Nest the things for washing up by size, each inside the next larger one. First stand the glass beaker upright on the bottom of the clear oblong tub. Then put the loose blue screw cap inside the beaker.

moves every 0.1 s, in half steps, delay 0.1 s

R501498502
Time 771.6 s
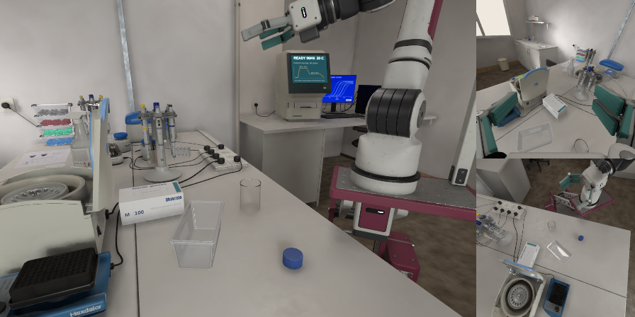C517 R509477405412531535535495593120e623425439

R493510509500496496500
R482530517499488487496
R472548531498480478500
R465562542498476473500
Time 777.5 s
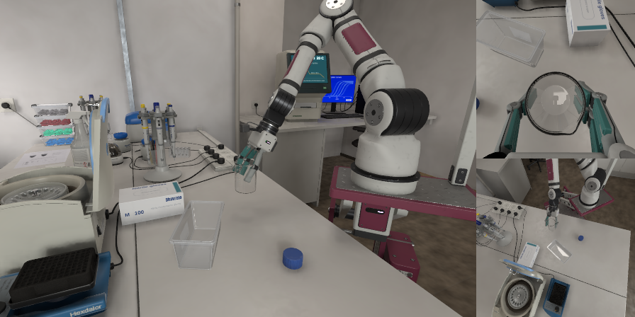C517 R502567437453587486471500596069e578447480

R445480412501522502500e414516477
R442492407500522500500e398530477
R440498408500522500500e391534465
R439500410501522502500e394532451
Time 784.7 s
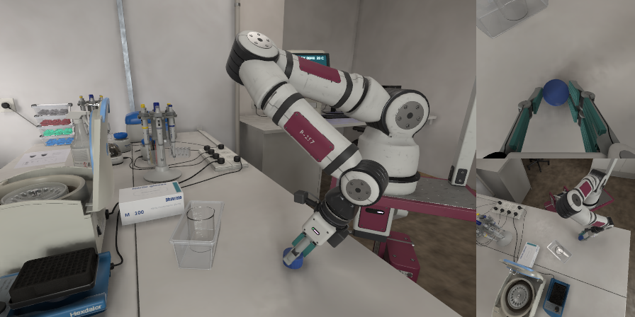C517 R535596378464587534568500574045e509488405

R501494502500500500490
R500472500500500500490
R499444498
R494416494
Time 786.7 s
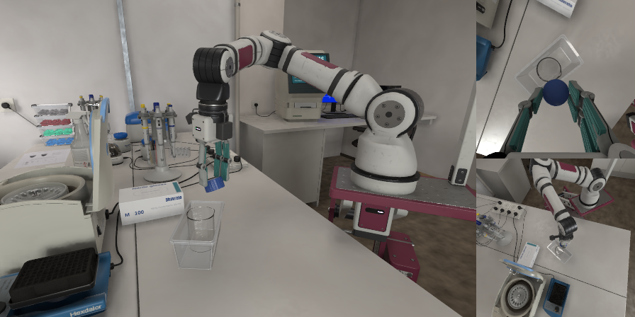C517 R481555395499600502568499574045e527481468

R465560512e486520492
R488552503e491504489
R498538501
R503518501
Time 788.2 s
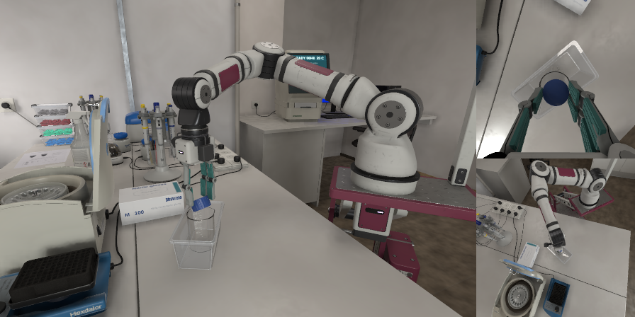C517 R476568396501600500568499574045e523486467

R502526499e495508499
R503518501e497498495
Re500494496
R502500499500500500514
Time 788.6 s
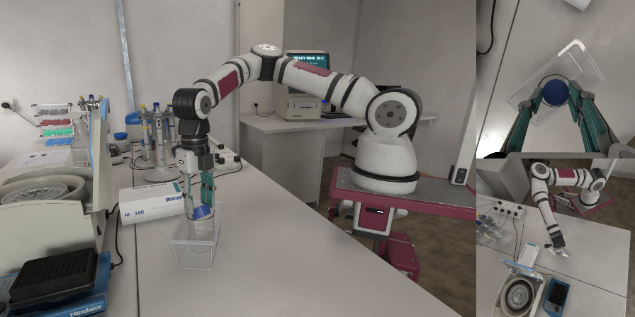C517 R476573396501600500568500574045e523487466

hold
hold
hold
R501492502498500501512
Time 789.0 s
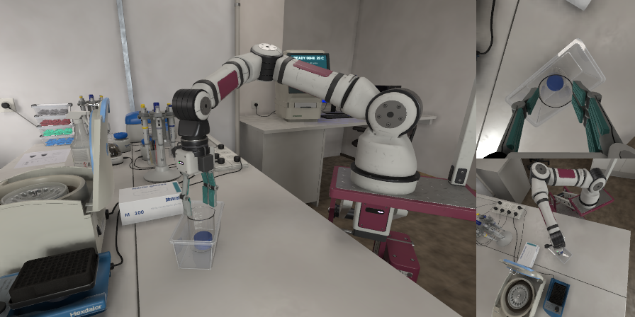C517 R476573396501600500568499574059e522486466

R503468501
R505444501501500502513
R514438503507500508500
R520444507514500515511
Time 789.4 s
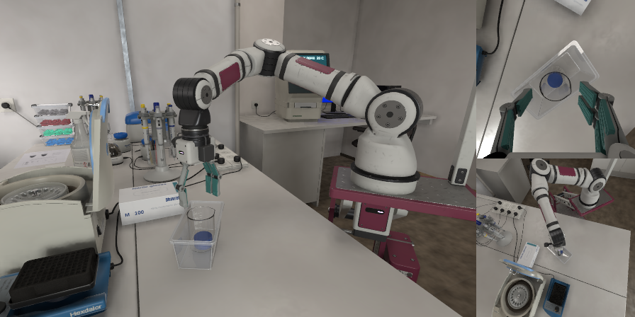C517 R477564396498600501568500574082e526480466

R526452508520500521500
R527460507522500524510
R530462508524500525500
R530464508523500523508
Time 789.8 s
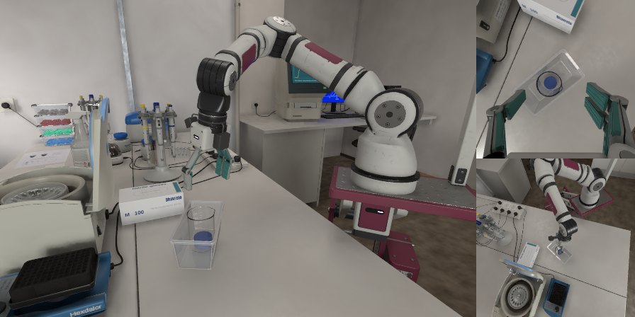C517 R483555398481597517568500574101e532465461

R527468507520500521500
R525472506517500520504
R519476505514500515500
R514482503511500510500
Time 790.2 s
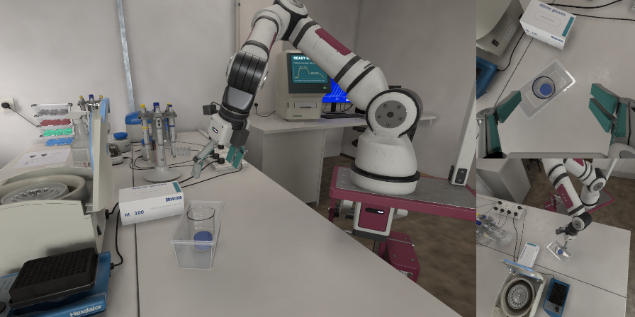C517 R488550399467590529568501574112e536456455

R508490502
hold
hold
hold
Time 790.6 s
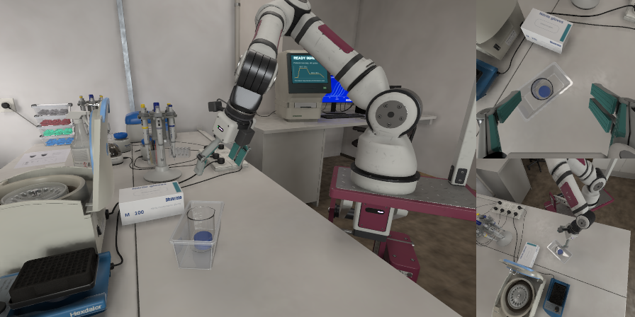C517 R488549399465588531568500574112e537454453

hold
hold
hold
R503496501
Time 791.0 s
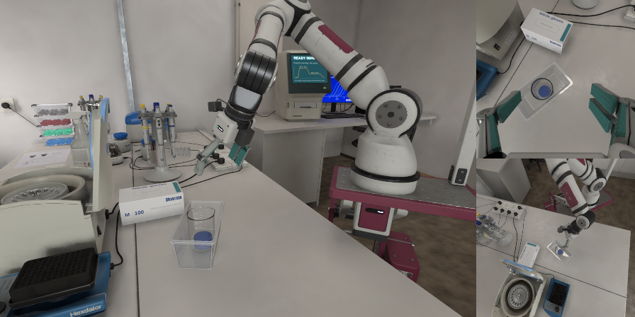C517 R488549399465588531568500574112e537454453

hold
hold
hold
hold
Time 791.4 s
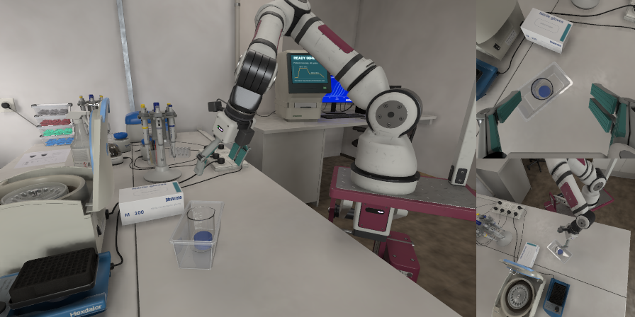C517 R488549399465588531568500574112e537454453

done
